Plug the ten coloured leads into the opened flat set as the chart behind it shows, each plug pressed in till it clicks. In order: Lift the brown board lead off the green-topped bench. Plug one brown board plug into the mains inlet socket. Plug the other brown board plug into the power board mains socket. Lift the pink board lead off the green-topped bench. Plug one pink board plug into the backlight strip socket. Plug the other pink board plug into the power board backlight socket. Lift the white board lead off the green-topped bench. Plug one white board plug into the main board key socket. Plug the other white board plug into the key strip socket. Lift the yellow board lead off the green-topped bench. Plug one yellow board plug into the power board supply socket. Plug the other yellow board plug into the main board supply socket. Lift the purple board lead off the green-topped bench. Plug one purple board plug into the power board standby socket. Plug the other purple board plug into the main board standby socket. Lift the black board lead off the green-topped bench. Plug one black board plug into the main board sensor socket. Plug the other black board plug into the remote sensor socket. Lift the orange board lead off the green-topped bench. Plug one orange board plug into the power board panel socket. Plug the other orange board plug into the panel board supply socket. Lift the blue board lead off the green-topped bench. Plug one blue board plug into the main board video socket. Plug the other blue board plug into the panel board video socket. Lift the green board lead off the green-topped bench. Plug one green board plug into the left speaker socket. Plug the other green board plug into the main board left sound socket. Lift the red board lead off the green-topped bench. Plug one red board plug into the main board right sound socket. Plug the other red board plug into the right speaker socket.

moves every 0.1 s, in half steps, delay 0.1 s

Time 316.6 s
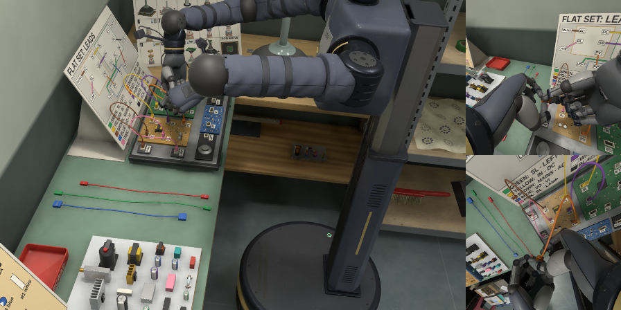C541 R470728575521544413480589540005t515533624i516561625m506544574r490540566l479539560e524695661 L471731572476587544585497552004t518466606i518439607m507455563r490458556l478458551e496653493

Rt500504500i501496500
Rt500504500i501495500
Rt500499500
Ri500495500
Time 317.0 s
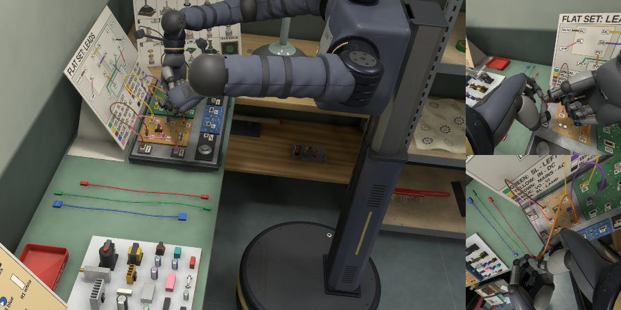C541 R470728575521544413480589540000t515535625i516556626m506544574r490540566l479539560e524695661 L471731572476587544585497552004t518466606i518439607m507455563r490458556l478458551e496653494

Rt500505499i500497499
Rt501511497i501494497m500500497r500500498l500500498
Rt501514496i502491496r500500497
Rm500500497l501500497
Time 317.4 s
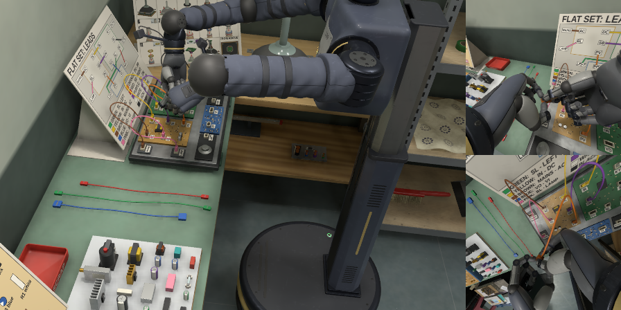C541 R470728575521544413480590540000t515537624i516555625m506544572r490540564l479539558e524695661 L471731572476587544585497552004t518466606i518439607m507455563r490458556l478458551e496653494

Ri502490496m500500497r500500497
Rm500500497r500500497l501501497
Rm500500497
Rm500500497r500500497l500500498
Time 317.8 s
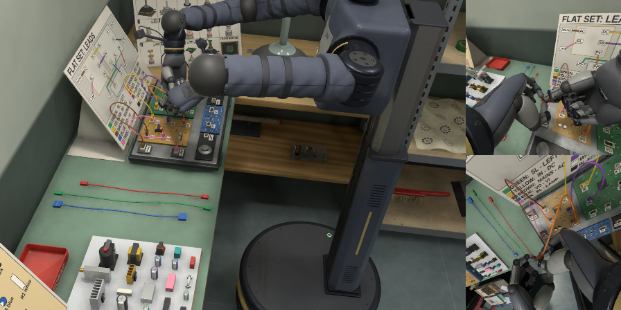C541 R470728575521544413480590540000t515537624i517555625m506544568r491540561l479540555e524695661 L471731572476587544585497552004t518466606i518439607m507455563r490458556l478458551e496653494

Rm500500497l500500498
Rm500500497r500501497l500500498
Lt500497499i500503499
Rm500501497r499501498l500501498 Lt499500500i500501500
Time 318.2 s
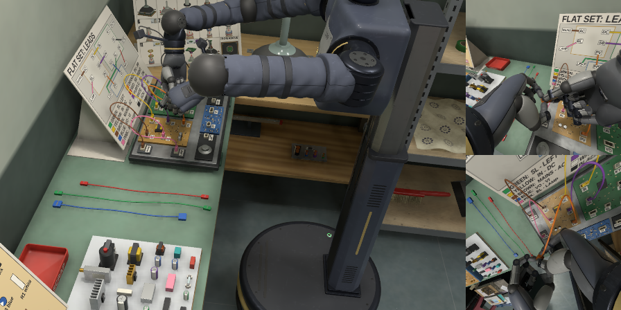C541 R470728575521544413480589540000t515537624i517555625m506544565r491541557l479540553e524695661 L471731572476587544585497552004t518466606i518439607m507455563r490458556l478458551e496653494

Lt500502500i500498500
Lt500504502i499497500
Rr500502499l500501499 Lt500505501i499495500
Lt500507501i499493500m500501504r500500503l500501503
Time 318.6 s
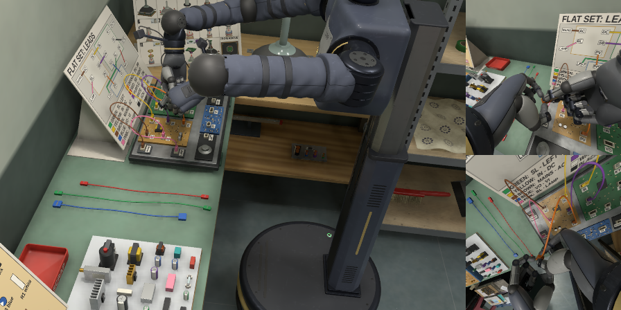C541 R470728575521544413480589540000t515537624i517555625m506545563r490542556l478541551e524695661 L471731572476587544585497552009t518470607i518436608m507455563r490458556l478458551e496653494

Lm500501506r500501504
Lt500504499m500500506r500503504l501502506
Lm500500506r500501505l500501503
Rt503511496 Lt499501499m500500505r500501504
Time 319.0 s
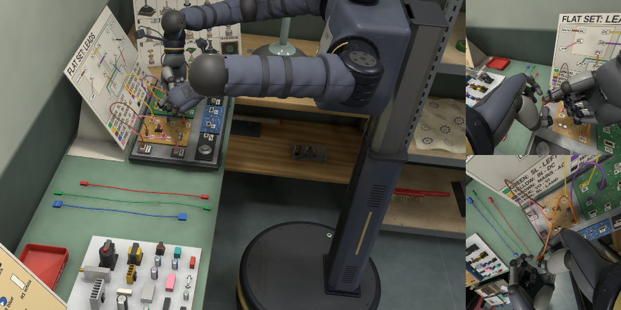C541 R470728575521544413480589540000t515537624i517555625m506545563r490543556l478542551e524695661 L471731572476587544585497552017t518476606i517431608m507456570r490460561l478460556e496653493

R499498501 Lm500501504r500499503l500500502
R497496505 Lr500500502
R499494517501496504500 L503498495r500500502
R507494529507492510500 L511492485l501500502
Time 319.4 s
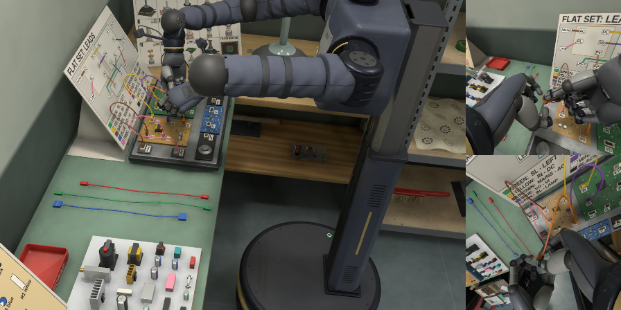C541 R470727577522544413479589540000t515537624i517555625m506545563r490543556l478542551e524694662 L472731571476587544585497552017t517476606i517431608m507457574r490460565l478460558e496653493

R528498540513482521500 L518492481500504497500r500500501e505484479
R557506546519472534500 L524498484502512493500
R577514550525464542500 L529504490503518489500
R582518550526462544500 L533506495504522486500
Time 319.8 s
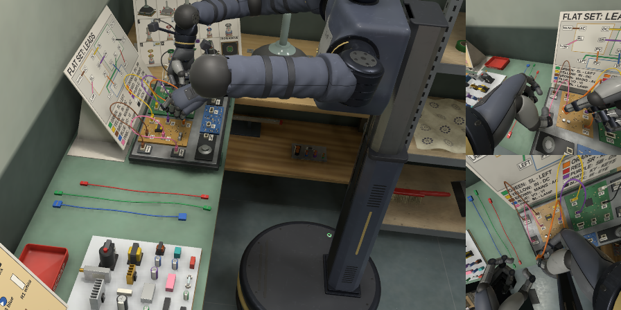C541 R480729587525561425451575545000t515537624i517555625m506545563r490543556l478542551e532692673 L477730568484587547589492545017t517476606i517431608m507457574r490460566l479460559e498651487

R584518548526462544500 L534508499504526483500
R584518548527462545500e565478563 L531510499504526483500
R577520547529462544500 L533510498505526485500
R568524543527462543500 L533510498505526485500
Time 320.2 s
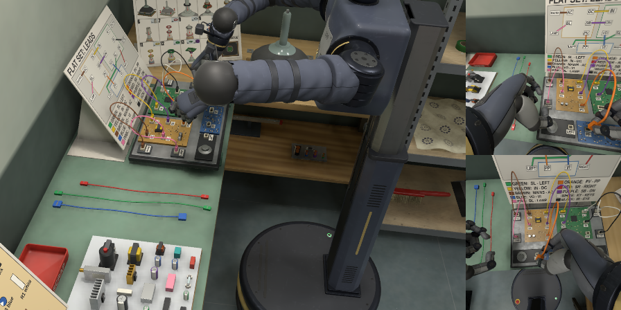C541 R498734598519583447419543539000t515537624i517555625m506545563r490543556l478542551e546688686 L485732568503586550594480527017t517476606i517431608m507457574r490460566l479460559e500650480

R546536534526462544500 L528508499504522486500
R517550522526462544500 L521506500501518489500
R491568514523466538500 L513506499502512493500
R471586507520472531500 L507504499502506496500
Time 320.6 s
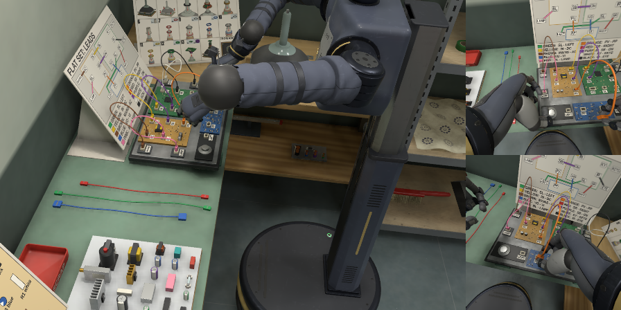C541 R502745605503594467402509518000t516537624i517555625m506545563r490543556l478542551e557690691 L490734568517585551595472514017t517476606i517431608m507457574r490460566l479460559e502649476

R470588503513482523500
R483572499505492512500
R494550500e499516490
R499528501
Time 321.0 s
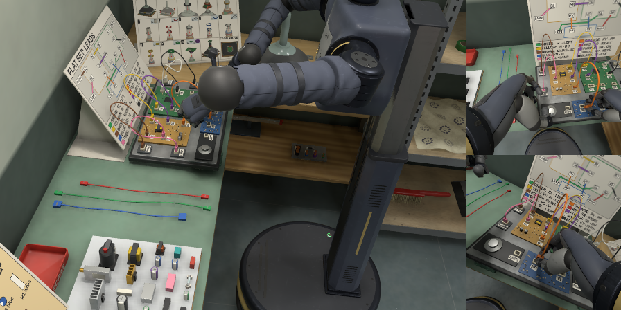C541 R498761605496596472400498509000t516537624i517555625m506545563r490543556l478542551e558697688 L491734568518584551595471513017t517476606i517431608m507457574r490460566l479460559e502649476

R499510501
hold
Rt503510497
R500500500
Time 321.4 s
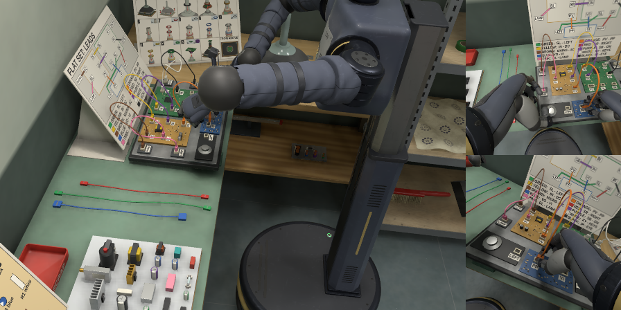C541 R498762605495596472401498510000t516537624i517555625m506545563r490543556l478542551e558697688 L490734568518584551595471513017t517476606i517431608m507457574r490460566l479460559e502649476

hold
R499504501501504501500
R497512500501512507500
R497516500501514507500
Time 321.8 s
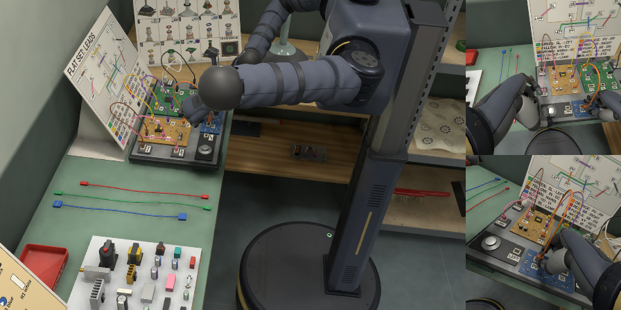C541 R497763605492596473401496514000t516537624i517555625m506545563r490543556l478542551e558699687 L490734568518584551595471513017t517476606i517431608m507457574r490460566l479460559e502649476

R500512500
R500510500
R500510500500502500500
R500508500
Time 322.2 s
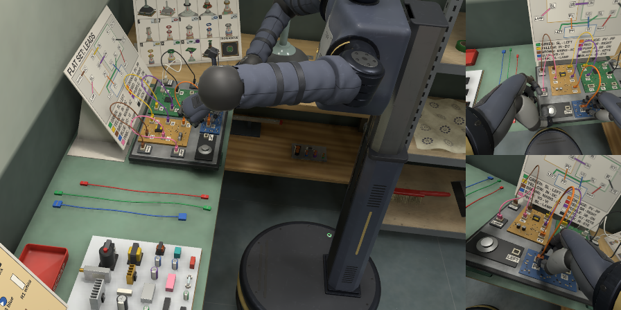C541 R497766605490596474402494518000t516537624i517555625m506545563r490543556l478542551e559701686 L491734568518584551595471513017t517476606i517431608m507457574r490460566l479460559e502649476

R500506500500500500500
R500506500
hold
hold
R501508501t502513496i501488496 L499500487496494498500i500499500
